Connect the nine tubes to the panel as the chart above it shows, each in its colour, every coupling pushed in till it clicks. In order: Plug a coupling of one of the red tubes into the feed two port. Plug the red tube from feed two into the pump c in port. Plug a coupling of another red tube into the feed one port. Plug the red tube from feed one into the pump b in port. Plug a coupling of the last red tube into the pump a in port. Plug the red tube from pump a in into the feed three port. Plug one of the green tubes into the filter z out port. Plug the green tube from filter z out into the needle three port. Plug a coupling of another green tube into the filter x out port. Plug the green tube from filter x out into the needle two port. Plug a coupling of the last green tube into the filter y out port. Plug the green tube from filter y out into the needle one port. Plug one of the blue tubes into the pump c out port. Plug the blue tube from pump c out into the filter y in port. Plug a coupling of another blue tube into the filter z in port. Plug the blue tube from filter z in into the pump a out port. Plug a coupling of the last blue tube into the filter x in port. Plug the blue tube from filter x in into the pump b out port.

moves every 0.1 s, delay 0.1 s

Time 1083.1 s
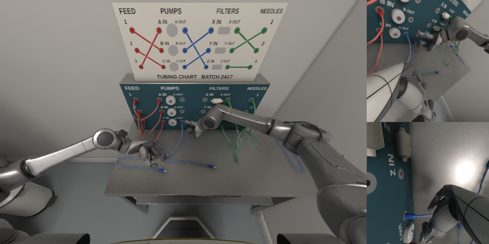C547 R506641373424535555527594477017t516527622i517574624m507547580r489543572e610587312 L479626307567546442457459419017t516473622i517426623m507453580r489456572e362594267 E500546

R519442465482503505500 L554529511528503496500
R521442466483502509500 L556528514526501499500
R524445467487499516500 L557526515521497503500e547538518
R526447468491496522500 L558524517515493506500e556542513
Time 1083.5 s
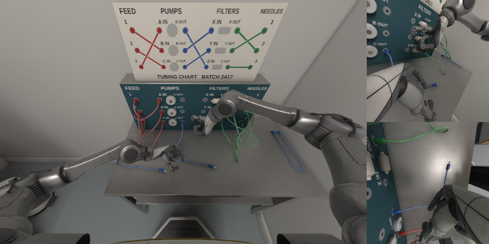C547 R515618358425543550519587454017t516527622i517574624m507547580r489543572e621575308 L501639313567562459451496413017t516473622i517426623m507453580r489456572e377611273 E500546

R531452470496492527500 L557522518509488511500e566545508
R534456473501489529500 L553521519505484514500e571542505
R537463477508487529500 L540523516502484513500e561532501
R539470480514485527500 L526525511500488509500e544521497
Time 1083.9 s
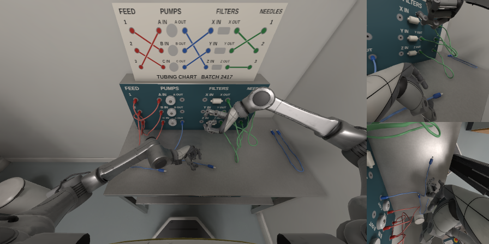C547 R528595345408514537492585448017t516527622i517574624m507547580r489543572e640579282 L525651322562576479466502406017t516473622i517426623m507453580r489456572e407631278 E500546

R542477484519482521500 L512522505500494505500e524512496
R544482486522481514500 L503516501e510505496
R546487489525480506500 L499508500501499501500
R547490490526479499500
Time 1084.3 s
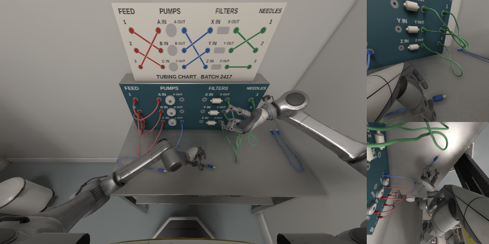C547 R543586338402485516481592465017t516527622i517574624m507547580r489543572e644585269 L530659325558580483472500404017t516473622i517426623m507453580r489456572e412634276 E500546

R546493492526480492500 L499500499
R543495493525481487500
R540495493524482483500
R535496493521484483500
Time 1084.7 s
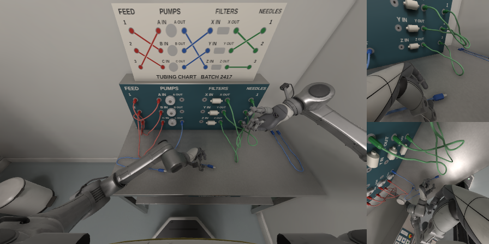C547 R563584334402495484495600496017t516527622i517574624m507547580r489543572e648580265 L530660325558580484473500404017t516473622i517426623m507453580r489456572e413634276 E500546

R526496495516488487500
R517497496510492491500
R508498498505496495500
hold
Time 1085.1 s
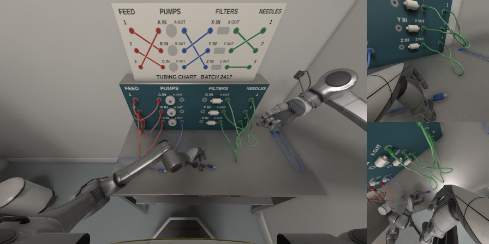C547 R575584331407518468512597520017t516527622i517574624m507547580r489543572e651571263 L529660325558580484473500404017t516473622i517426623m507453580r489456572e413634276 E500546

hold
hold
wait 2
R498499498 L498499499
hold
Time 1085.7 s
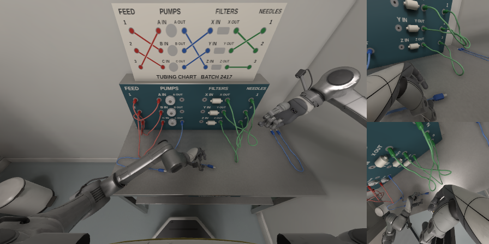C547 R575584331408520467513597522017t516527622i517574624m507547580r489543572e651570263 L529660325558580484473500404017t516473622i517426623m507453580r489456572e413634276 E500546

R498499498
hold
hold
L506502499499500499500
L513505498499501498500
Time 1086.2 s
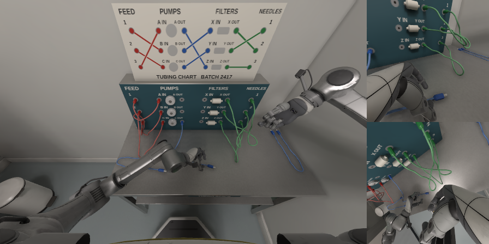C547 R575584331408520467513597522017t516527622i517574624m507547580r489543572e651570263 L529660325558580484473500404017t516473622i517426623m507453580r489456572e412634275 E500546

R499499499 L520509498500501498500
L522512498500501497500
L516516498
L507519498
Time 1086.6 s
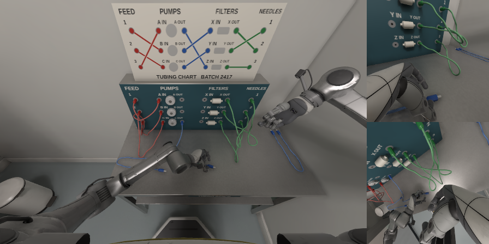C547 R575584331408520467513597522017t516527622i517574624m507547580r489543572e651570263 L537664324560578482472500404017t516473622i517426623m507453580r489456572e418636276 E500546

L502515498
L500509499
L499504499500500500500
hold
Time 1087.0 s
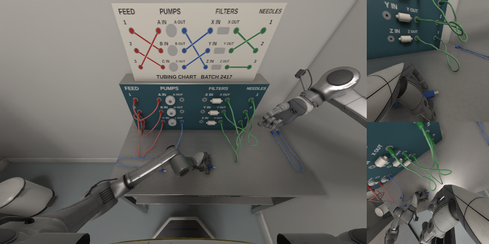C547 R575584331408520467514597522017t516527622i517574624m507547580r489543572e651570263 L539670324561577482471500404017t516473622i517426623m507453580r489456572e420637275 E500546

hold
L499501500t500499501i500501501
Lt501496501i501504501
Li501505500
Lt501495500i501505500
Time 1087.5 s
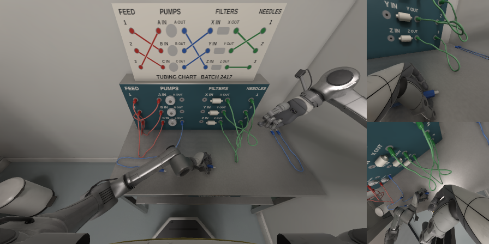C546 R575584331408520467513597522017t516527622i517574624m507547580r489543572e651570264 L539670324561577482471500404013t516470622i518428624m507453580r489456572e420637276 E500546

Lt501495500i500505500
Li500505500
Lt501496501i500505500
Lt500496500i500505500
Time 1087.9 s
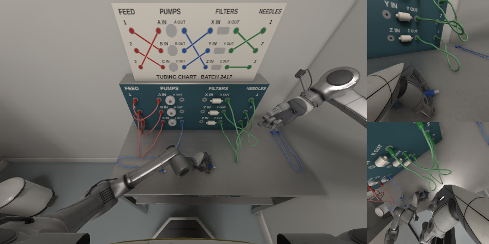C547 R575584331408520467513597522017t516527622i517574624m507547580r489543572e651570264 L539670324561578482471500404005t517465622i519434624m507453580r489456572e420637275 E500546

Lt500496499i501505498
Lt501485495i503515493m500500497r500500497
Lt503476490i505523486
Lt503474489i505524485m500500496r500500497
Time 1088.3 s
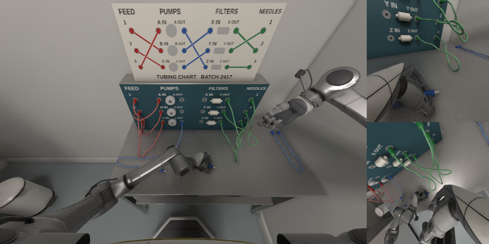C547 R575584331408520467513597522017t516527622i517574624m507547580r489543572e651570264 L539671324560578482471500404002t518463622i519437623m507453578r489456569e420637275 E500546

Lt503475489m500500497r500500497
Lt502476489m500500497r500500497
Lt502476489m500500497r500500497
L499496499t502476490m500500497r500499497
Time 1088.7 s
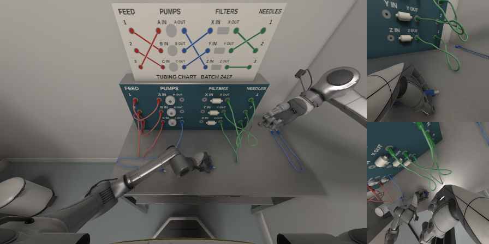C547 R575584331408520467513597522017t516527622i517574624m507547580r489543572e651570264 L539671324560578482471500404001t518462621i519437623m507453574r489456566e420637275 E500546

L499491499t502476490m500500497r500499497
L499480499t502478491i504522487m500500497r500499497e501499503
L499470500499499499500t501483494i503517491m500500497r500499497e502498505
L498462501495496497500t501489497i502512495m500500497r500499497e504499505
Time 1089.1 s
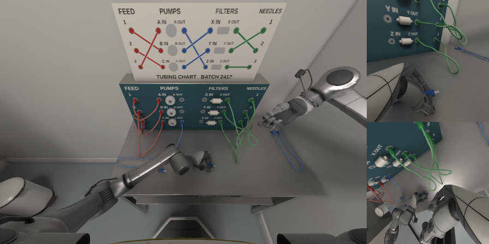C547 R575584331408520467513597522017t516527622i517574624m507547580r489543572e651570263 L539663324561577482472500404001t518462621i523437624m507453570r489455562e420636276 E500546

L497459504490491495500t501489496m500499498r500499498e507501503
L495463507484485493500t501487496i495512494r500499499e513505496
L494468510480480491500t502484494i501516491
L493473514478477489500t502482493i503518490m500499500e516505496
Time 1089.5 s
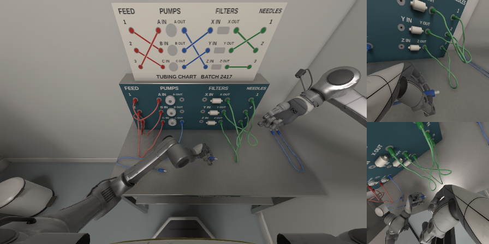C547 R575584331408520467513597522017t516527622i517574624m507547580r489543572e651570263 L538649327570569480487485402002t517463622i519437624m507452568r489454560e423637276 E500546

L493477517477476489500t502479491i503520488e512500504
L494480521477475489500t502477490i502522486e506494514
L494481522478474489500t503475489i504524485e502489521
L494483523479474489500t503475489e501488523
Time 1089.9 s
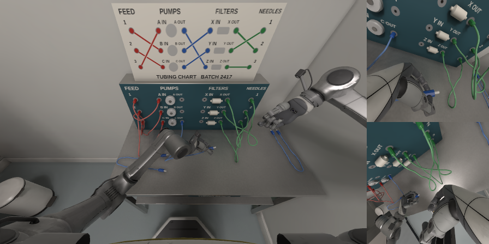C547 R575584331408520467513597522017t516527622i517574624m507547580r489543572e651570264 L536639335586550488515453413002t518462622i520437624m507451568r489453560e427638276 E500546

L494483524479474489500t503475489e504489521
L495484525479473489500t503476489e505487523
L495485526480473489500t503476489e503483527
L495487528480473489500t502476489e506485524
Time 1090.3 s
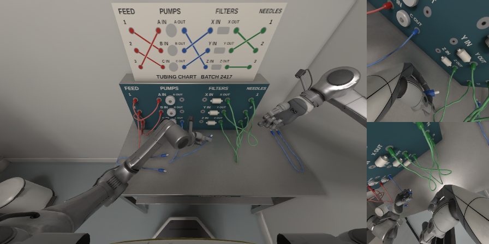C547 R575584331408520467513597522017t516527622i517574624m507547580r489543572e651570263 L534632346593535510534426442002t518462621i519437624m507451568r489453560e428633285 E500546

L495488530481473488500t502476490e508485523
L496491531483472488500t502476490e506483523
L497493532485471488500t502476490e504481524
L497495533487473488500t502476489e505481523
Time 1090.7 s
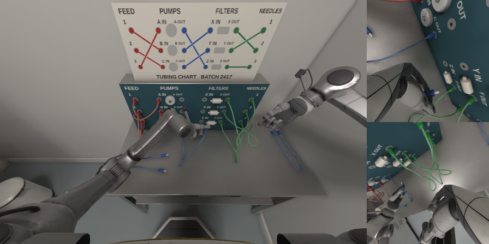C547 R575584331408520467513597522017t516527622i517574624m507547580r489543572e651570263 L533628361588525540535409478002t518462622i519437624m507451568r489453560e429626295 E500546

L498497533490477490500t502475489e505481522
L498498533494484493500t502476489e505480521
L498499531497491497500t502476490e506484517
L498499523t502476490i505524485
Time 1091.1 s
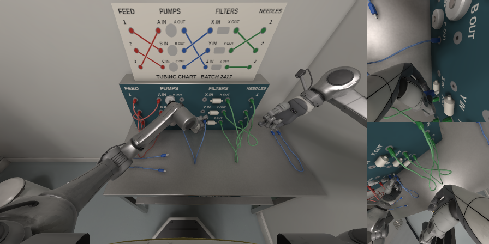C547 R575584331408520467514597522017t516527622i517574624m507547580r489543572e651570263 L532627376577520561526404499002t518462621i519437624m507451568r489453560e431619303 E500546

L499498514t502476490
L499498506t502478491i505522487
Lt501483494i503517491m500500499
Lt501489496i502512494
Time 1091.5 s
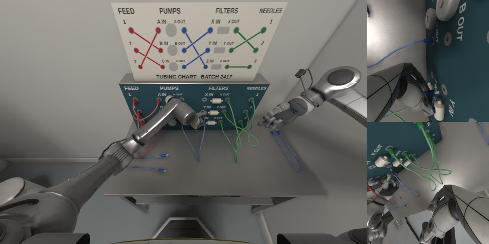C547 R575584331408520467513597522017t516527622i517574624m507547580r489543572e651570263 L532627382576521562526404500002t518462622i519437624m507451568r489453560e433615307 E500546

Lt500489496
Lt501489496
Lt501488496m500500501
Lt501488496
L499499498500500499500t501488496
Lt501488496
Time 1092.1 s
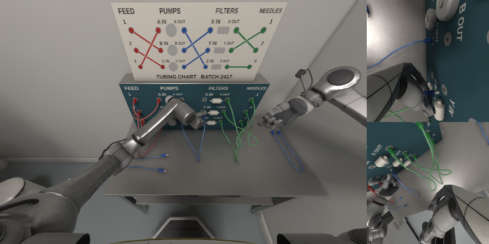C547 R575584331408520467513597522017t516527622i517574624m507547580r489543572e651570263 L532627382576521562526404500003t517463622i519437624m507451567r489453560e433615307 E500546

Lt501488496
Lt501488496
Lt501488496
Lt501488496
Lt500488496
Lt500488496
Lt500488496
Lt500488496
Lt500488496
Lt500488496
Lt500488496
L499499501499499500500t500488496
L499499504497499500500t500488496
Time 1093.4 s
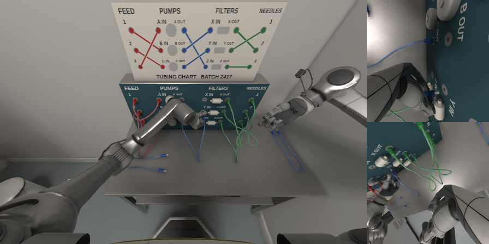C547 R575584331408520467513597522017t516527622i517574624m507547580r489543572e651570263 L532627382576520562526403500003t517463622i519437624m507451568r489453560e432616306 E500546

L499499507495499500500t500488496
L498498509495499500500t500488496e503488510
L498498508t500488496e500486511
L498499508499500500500t500488496e499487510
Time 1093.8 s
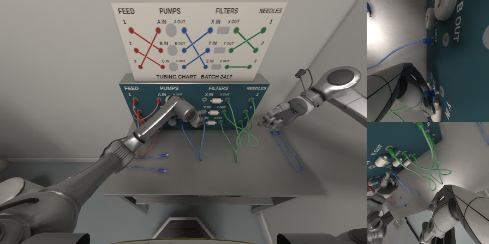C547 R575584331408520467513597522017t516527622i517574624m507547580r489543572e651570263 L531627385575524562526404506003t517463622i519437624m507451568r489453560e433612310 E500546

L498499508t500488496e501490508
L499499510t500488496
L499499512t501487496i503513493
L499499512t501484495i503516492
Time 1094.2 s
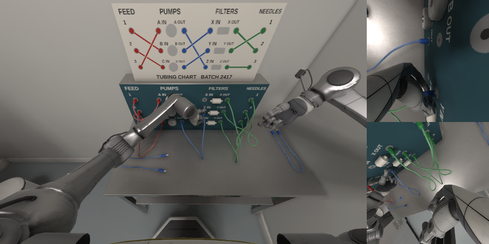C547 R575584331408520467513597522017t516527622i517574624m507547580r489543572e651570263 L531627389575524561526404507003t518463622i519437624m507451568r489453560e434609313 E500546

L499499509t501482493i503518490
Lt502479492i504520489
L498498498t502477490i503522487
L498498494t503475489i502524486
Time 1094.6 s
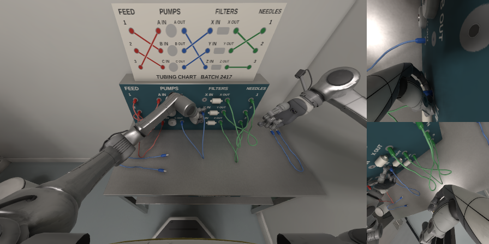C546 R575584331408520467513597522017t516527622i517574624m507547580r489543572e650570263 L531627391575525561526404507002t518463622i522438623m507451568r489453560e434608313 E500546

L499499492t503475489
L499498492t503475488
Lt503474488i505523485
Lt503474488
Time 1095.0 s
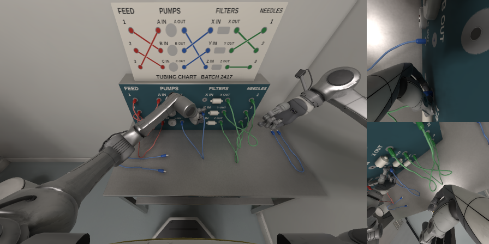C547 R575584330408520467513597522017t516527622i517574624m507547580r489543572e651570262 L531627389575524562526404507002t517463622i519438624m507451568r489453560e434608312 E500546

Lt503474488
Lt503474488
L499499497t503474488i505524485
L499499500t503474488
L499499504t503474488
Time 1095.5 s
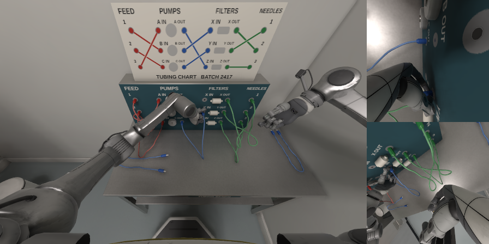C547 R575584330408520467513597522017t516527622i517574624m507547580r489543572e651570262 L531627389575525561526404507002t517463622i519438624m507451568r489453560e433608312 E500546

L499499507t502477490i504521487
L498499507t502481492i504518489
L498499506t502478491i504521488
L499499502t503476490i505523486
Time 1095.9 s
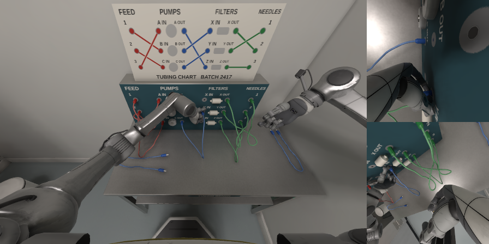C546 R575584331408520467513597522017t516527622i517574624m507547580r489543572e651570264 L531627392575525561526404507002t518463622i519438623m507451568r489453560e434608314 E500546

L498499498t503475489
L498499497t503475489
L499499497t503474489
Lt503474489
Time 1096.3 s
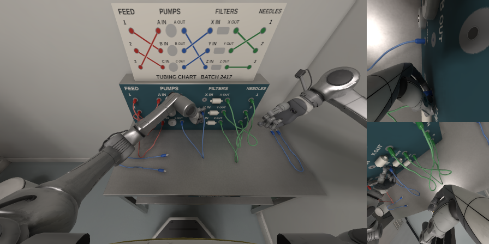C547 R575584331408520467513597522017t516527622i517574624m507547580r489543572e650570263 L531627391575524562526404507002t518463622i519438623m507451568r489453560e434608313 E500546

Lt503474489
Lt502478491i504521488
Lt501489496i502511495
Lt500501500i500501500
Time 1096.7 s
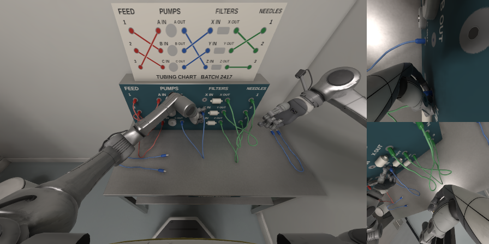C547 R575584331408520467513597522017t516527622i517574624m507547580r489543572e651570263 L531627391575524561526404507003t517463622i519437624m507451568r489453560e434608313 E500546

L498499498i499500500
Li500499500
Lt500500499i500499499
Li500499499
Lt499504499i499495499m500500501r500501501
L499499499t499509500i499490500m500501506r500502505
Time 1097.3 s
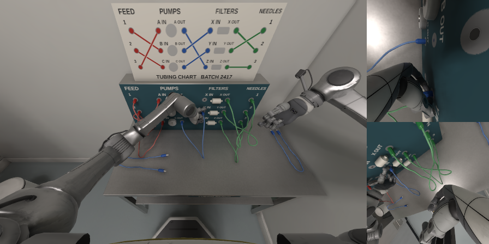C547 R575584331408520467513597522017t516527622i517574624m507547580r489543572e651570263 L531627391575524561526404507006t517466622i519435623m507451568r489453560e434608313 E500546

Lm500502508r500503507
Lt499503500i499496500m500502508r500503507
Lm500500506r500501506
Lt500499500r500500504
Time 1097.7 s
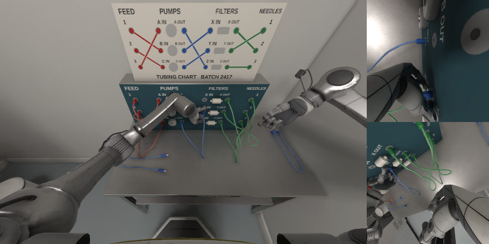C547 R575584331408520467513597522017t516527622i517574624m507547580r489543572e651570263 L531627391575524561526404507018t516474622i518426623m507453576r489457567e434608313 E500546

L498498497m499500502r500499503
L495497494
L490496485m500500501
L485493475501501500500
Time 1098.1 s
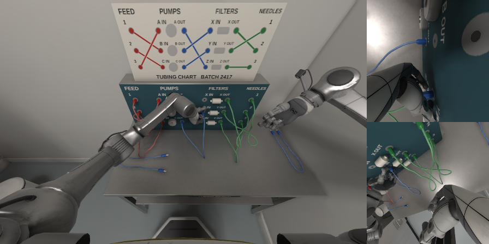C547 R575584331408520467513597522017t516527622i517574624m507547580r489543572e651570263 L530627390575524561526404507017t516473622i517426623m506453580r489456571e433608312 E500546

L480485466502503501500
L477475460504507503500e470502492
L475465458507513505500e465495496
L474457460510517506500
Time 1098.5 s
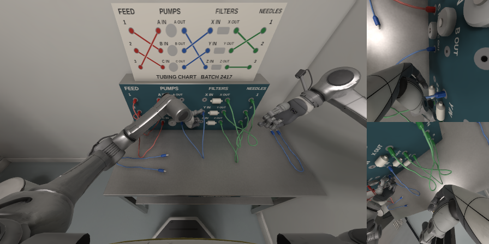C547 R575584331408520467513597522017t516527622i517574624m507547580r489543572e651570263 L523621377577524559528404502017t516473622i517426623m507453580r489456571e422610309 E500546

L472457462512520507500
L469461462514523508500
L466471462516525509500
L463481462518526510500
